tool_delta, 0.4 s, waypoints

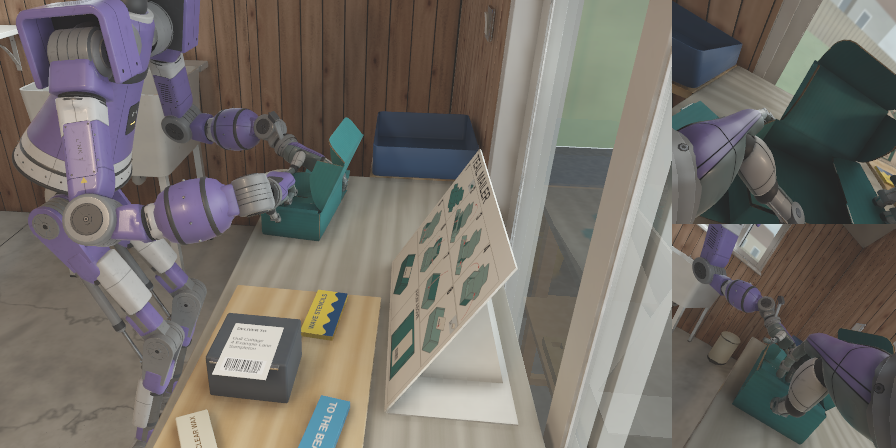R -120 572 1156, 12 87 48, 20 -49 85, 30, tips 15 22 125, 24 66 125, 6 68 125, -10 40 66. L -56 591 1326, 6 46 -88, -99 -12 -13, 96, tips 17 37 106, 21 -129 107, 4 -130 108, -12 -131 104. Base. Camera 646, 0 47 88, 100 -1 0

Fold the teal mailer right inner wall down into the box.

R498513514529499501483t500506498i499497499m500498499r500500497 L492500506501500504500t482494502i500502502m500501500r500500500 B500500500
